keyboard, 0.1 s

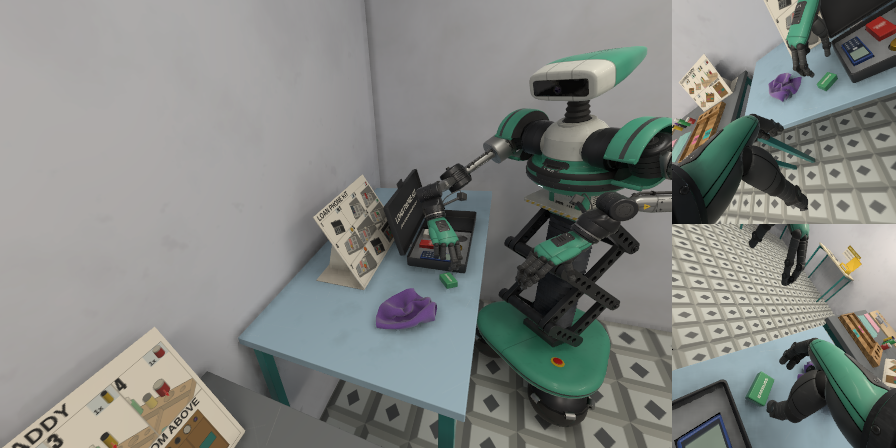R 274 578 816, 0 100 0, 14 0 -99, 58, tips 15 10 124, 24 84 125, 6 83 126, -10 41 66, -21 40 59. L 454 535 628, 0 100 -1, 99 0 -12, 96, tips 15 12 123, 21 -106 124, 4 -106 125, -13 -107 122, -28 -104 102. Base. Camera 669, -6 44 90, 99 15 0

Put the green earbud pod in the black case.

R> f10 w1 z19 thumb 0 -6 0 index 0 6 0 middle 0 5 0
